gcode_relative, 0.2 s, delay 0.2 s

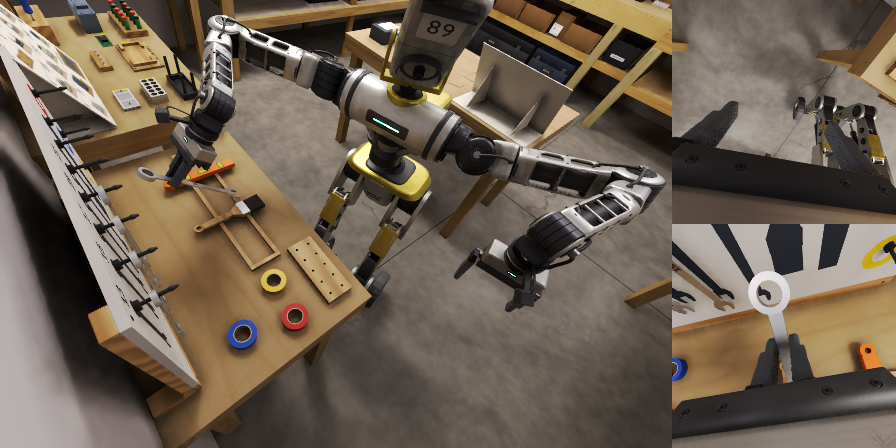R 505 -332 199, 64 -17 -75, -26 -97 0, 15. L 286 391 212, 0 0 -100, 0 -100 0, 110. Base. Camera 752 215 760, -56 -25 -79, -57 81 16

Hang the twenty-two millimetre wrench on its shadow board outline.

T1 G91 G1 X20.7 Y7.4 Z22.2 A-3.5 B-12.8 C0.3 S0.0
